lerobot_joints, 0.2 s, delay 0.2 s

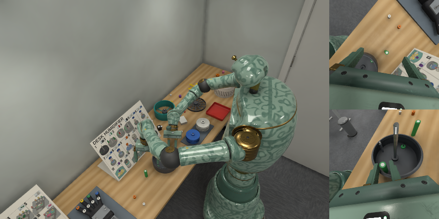R joints 66 17 -93 75 -80 47 -80, 435 79 71, -15 75 -64, 98 20 1, 28. L joints 94 29 -106 80 117 -111 8, 526 246 163, -5 34 -94, 98 17 1, 110. Torso joints 376. Base. Camera 152 891 1251, 26 -67 -69, -95 -30 -6
{"right_j1.pos": 65.8, "right_j2.pos": 17.2, "right_j3.pos": -92.8, "right_j4.pos": 75.4, "right_j5.pos": -79.7, "right_j6.pos": 46.8, "right_j7.pos": -80.1, "right_grip.pos": 26, "left_j1.pos": 93.6, "left_j2.pos": 29.5, "left_j3.pos": -105.7, "left_j4.pos": 80.0, "left_j5.pos": 117.2, "left_j6.pos": -110.7, "left_j7.pos": 7.9, "left_grip.pos": 100, "t1.pos": 376.1, "forward.pos": 0.0, "left.pos": 0.0, "turn_left.pos": 0.0}

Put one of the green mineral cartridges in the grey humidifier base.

{"right_j1.pos": 69.0, "right_j2.pos": 19.6, "right_j3.pos": -93.1, "right_j4.pos": 80.8, "right_j5.pos": -80.9, "right_j6.pos": 47.0, "right_j7.pos": -75.2, "right_grip.pos": 26, "left_j1.pos": 89.8, "left_j2.pos": 28.0, "left_j3.pos": -104.8, "left_j4.pos": 74.6, "left_j5.pos": 113.4, "left_j6.pos": -107.9, "left_j7.pos": 3.6, "left_grip.pos": 37, "t1.pos": 376.1, "forward.pos": 0.1, "left.pos": 0.2, "turn_left.pos": 0.0}
